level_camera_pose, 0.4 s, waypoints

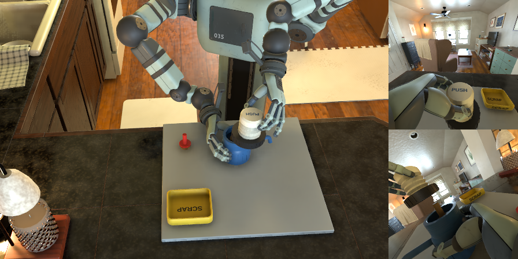R 90 833 800, 81 17 -56, -57 -2 -82, 73, tips 12 -3 105, 17 83 105, 3 82 107, -11 82 104. L 124 697 758, -61 70 -37, -52 -1 85, 48, tips 16 -10 106, 18 -72 106, 2 -69 106, -11 -101 98. Base. Camera 1799, -2 69 72, 100 3 0
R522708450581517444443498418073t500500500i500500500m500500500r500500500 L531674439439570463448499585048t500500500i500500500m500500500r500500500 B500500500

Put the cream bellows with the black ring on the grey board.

R523708450581517444443498418058t499528501i498487502m502486499r501494501 L542678426431570481473500596033t501472495i499510500m501514497
